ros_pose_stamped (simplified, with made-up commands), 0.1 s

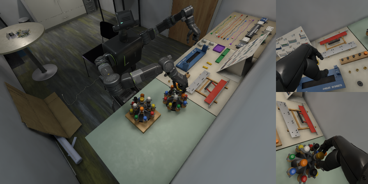R 561 4 215, 0 -1 -100, 82 57 -1, 23, tips 16 28 124, 24 66 126, 6 66 125, -9 40 65, -21 39 59. L 399 398 279, 3 -20 -98, -99 -15 0, 21, tips 15 -22 124, 15 -72 126, 6 -43 74, -10 -40 66, -21 -39 59. Base. Camera 788 -553 913, -46 40 -80, 71 70 -6
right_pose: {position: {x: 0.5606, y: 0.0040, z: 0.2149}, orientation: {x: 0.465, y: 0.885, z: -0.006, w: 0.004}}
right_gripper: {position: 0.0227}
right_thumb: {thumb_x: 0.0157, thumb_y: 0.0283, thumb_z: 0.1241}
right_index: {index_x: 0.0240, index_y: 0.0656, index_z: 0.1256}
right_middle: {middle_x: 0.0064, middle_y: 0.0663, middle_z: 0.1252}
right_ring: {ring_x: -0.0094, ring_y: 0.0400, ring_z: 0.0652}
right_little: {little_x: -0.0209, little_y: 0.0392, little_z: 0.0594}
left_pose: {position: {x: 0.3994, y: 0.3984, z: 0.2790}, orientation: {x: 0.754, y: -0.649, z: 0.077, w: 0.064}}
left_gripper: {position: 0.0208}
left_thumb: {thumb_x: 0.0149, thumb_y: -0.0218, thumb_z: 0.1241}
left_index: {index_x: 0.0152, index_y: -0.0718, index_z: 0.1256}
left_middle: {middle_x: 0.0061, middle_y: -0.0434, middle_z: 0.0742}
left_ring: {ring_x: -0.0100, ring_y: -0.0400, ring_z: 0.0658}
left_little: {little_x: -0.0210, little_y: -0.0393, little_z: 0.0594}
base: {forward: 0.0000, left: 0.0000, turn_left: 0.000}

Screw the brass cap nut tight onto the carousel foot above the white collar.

right_pose: {position: {x: 0.5618, y: 0.0050, z: 0.2146}, orientation: {x: 0.551, y: 0.834, z: -0.003, w: -0.002}}
right_gripper: {position: 0.0061}
right_thumb: {thumb_x: 0.0157, thumb_y: 0.0373, thumb_z: 0.1221}
right_index: {index_x: 0.0230, index_y: 0.0586, index_z: 0.1236}
right_middle: {middle_x: 0.0064, middle_y: 0.0593, middle_z: 0.1232}
right_ring: {ring_x: -0.0094, ring_y: 0.0400, ring_z: 0.0622}
right_little: {little_x: -0.0209, little_y: 0.0392, little_z: 0.0564}
left_pose: {position: {x: 0.3997, y: 0.3988, z: 0.2787}, orientation: {x: 0.754, y: -0.649, z: 0.077, w: 0.064}}
left_gripper: {position: 0.0204}
left_thumb: {thumb_x: 0.0150, thumb_y: -0.0221, thumb_z: 0.1241}
left_index: {index_x: 0.0151, index_y: -0.0715, index_z: 0.1256}
left_middle: {middle_x: 0.0066, middle_y: -0.0439, middle_z: 0.0743}
left_ring: {ring_x: -0.0100, ring_y: -0.0400, ring_z: 0.0657}
left_little: {little_x: -0.0215, little_y: -0.0393, little_z: 0.0588}
base: {forward: -0.0001, left: -0.0001, turn_left: 0.000}
